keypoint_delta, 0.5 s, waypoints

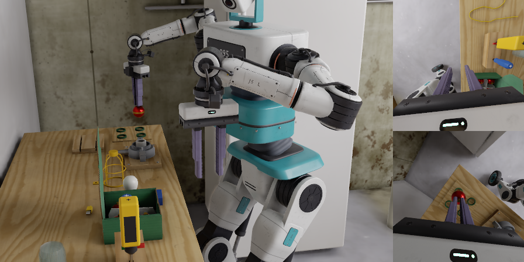R -254 615 2118, 0 100 1, 63 0 -78, 10. L 24 496 1127, 0 100 0, -96 0 -28, 40. Base. Camera 744, 0 33 94, 100 1 0

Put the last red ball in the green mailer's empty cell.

R488436424500499495499499506 L500500500 B500500500
